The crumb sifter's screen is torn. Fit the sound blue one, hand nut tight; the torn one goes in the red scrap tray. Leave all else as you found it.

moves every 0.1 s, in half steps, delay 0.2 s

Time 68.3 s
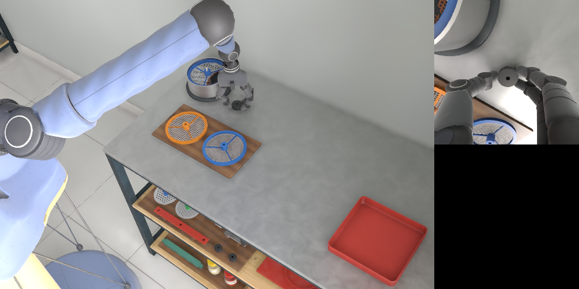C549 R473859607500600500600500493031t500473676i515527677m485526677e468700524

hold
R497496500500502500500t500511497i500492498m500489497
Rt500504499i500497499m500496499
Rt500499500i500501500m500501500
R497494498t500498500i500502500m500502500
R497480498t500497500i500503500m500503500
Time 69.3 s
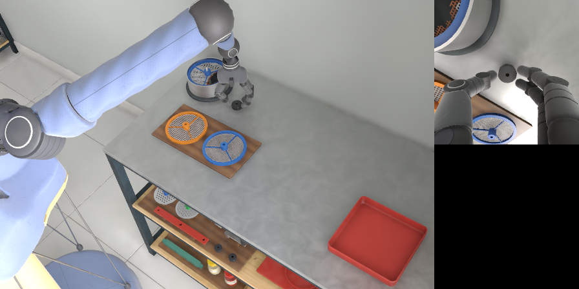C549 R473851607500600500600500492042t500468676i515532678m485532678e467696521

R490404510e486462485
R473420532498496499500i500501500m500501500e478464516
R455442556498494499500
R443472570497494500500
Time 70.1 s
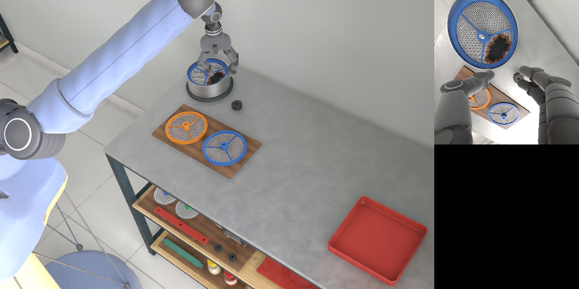C549 R458829627500600499600500499048t500464676i515534678m485534678e455682535

R455500554502496501500e479510552
R467498538e484510538
R479496522
R487496510
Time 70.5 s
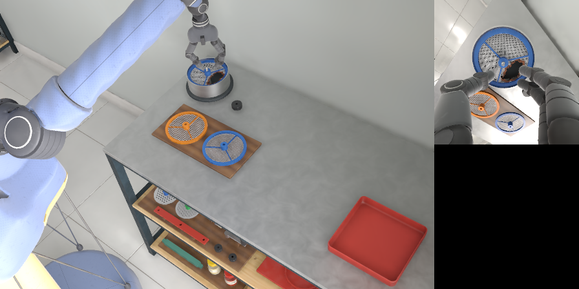C549 R447829641500600499600500502048t500464676i515534678m485534678e450683546

R493498502
hold
hold
hold
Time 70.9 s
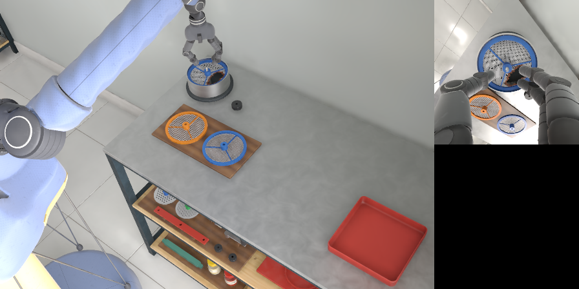C549 R446830642500600500600500502048t500464676i515534678m485534678e449684548

R496510499t500505500i500496500m500495500
R496526499
R498540499i500496500
R498544499t500504500i500496500m500496500
R496536499t500502500i500499500m500498500
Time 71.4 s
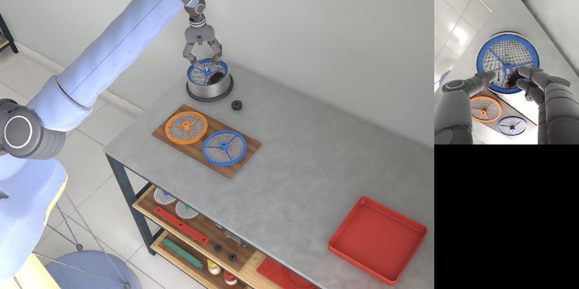C549 R446834642500600499600500502040t500468676i515531678m485530678e449687550

R496520499t500510497i500493498m500493498
R497506498t500502500i500499500m500498500
Rt500507498i500494499m500494499
Rt500496501i500501501m500502501
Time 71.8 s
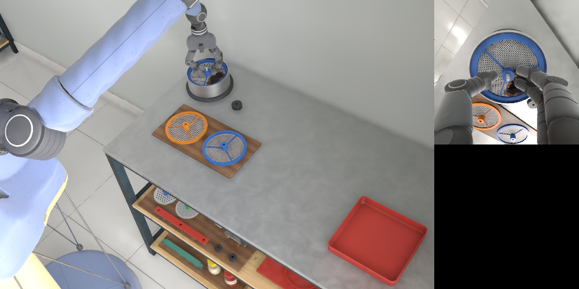C549 R446842641500600499600500502028t500476675i515526677m485525677e450690552

Rt500496501
hold
Rt500498501
Rt500503500i500497500m500497500
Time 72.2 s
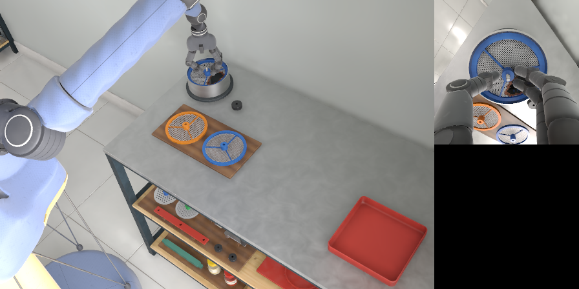C549 R446841641500600500600500502032t500472676i515526678m485526678e450690552

R497496500t500507500i500494500m500494500
Rt500507498i500495499m500495499
Rt500501500i500498500m500498500
R498498499t500503501i500496501m500496501
Rt500502501i500497501m500497501
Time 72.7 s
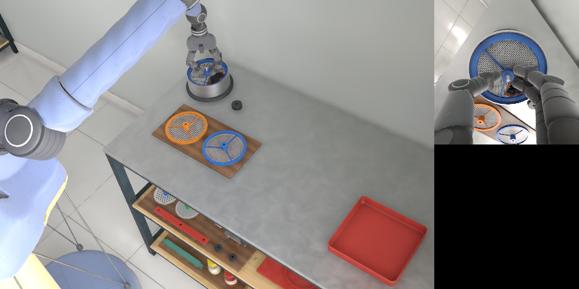C549 R446841642500600500600500502021t500478675i515522677m485522677e450690552

Rt500504500i500496500m500495500
Rt500506498i500495498m500495498
Rt500514494i500489496m500489496
Rt500518492i500486494m500487494
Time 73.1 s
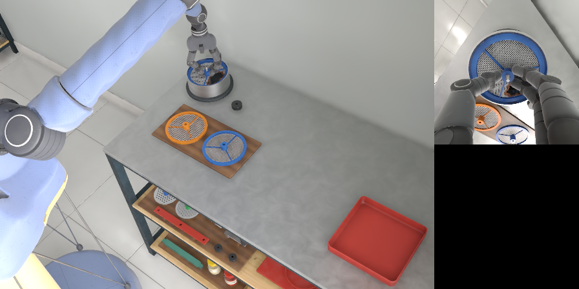C549 R446842642500600500600500502016t500480676i515519678m485518678e450690552

R498494499t500516493i500487495
R498486499t500517493i500486495m500488496e504504498
R497476500t500518493i500485495e504500495
R498462499m500488496e500490493
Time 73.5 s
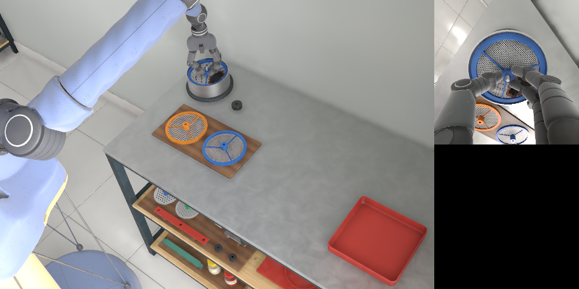C549 R446841642500600500600500502013t500482675i515518677m485516677e450690551

R498450499e496482489
R498444499t500516493i500486495m500489496e494478488
R501444496t500515494i500487495m500490497e495478486
R514452475t500514494m500491497
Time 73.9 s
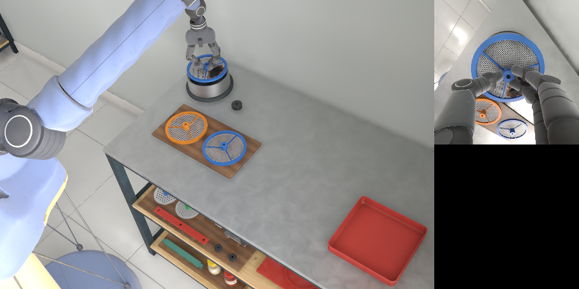C549 R446831642500600500600500502013t500482676i515518678m485516677e450685548

R530462450t500513495
R549476427i500488496m500492497
R561488408t500512495i500489496e538502419
R567496400e541508411
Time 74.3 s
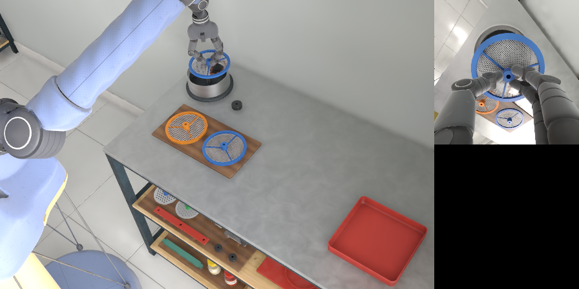C549 R453824632500600500600500502013t500482676i515518678m485516678e453680536

R567498400498502499500t500511496m500493497e537510413
R567498400498512499500
R564498401498522499500
R567496400498528499500
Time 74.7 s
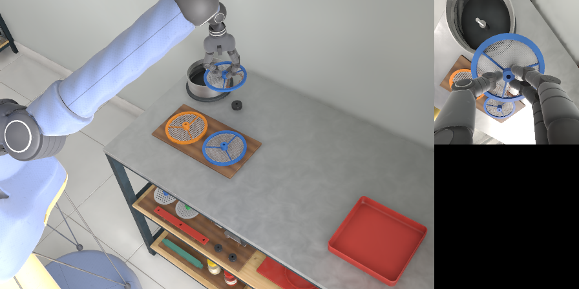C549 R470824607499600501600501496014t500482676i515518678m485516677e462681514

R568496399498530499500e529530404
R568498399498528499500e526534405
R568498399498528499500e521534408
R567496400498528499500e516534412
